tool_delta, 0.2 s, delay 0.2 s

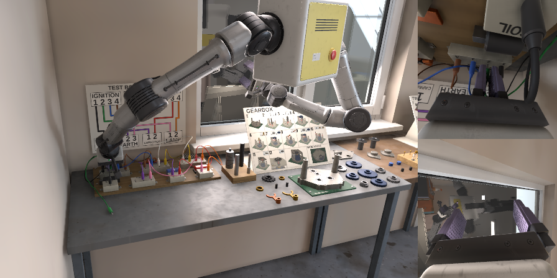R 165 226 1446, -75 -48 46, 10 -76 -64, 94. L -385 583 1225, -19 83 52, -94 0 -34, 9. Base. Camera 1411, 1 35 94, 100 -3 0

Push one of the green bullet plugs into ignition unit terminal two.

R500500500 L504499504500500500491 B500500500
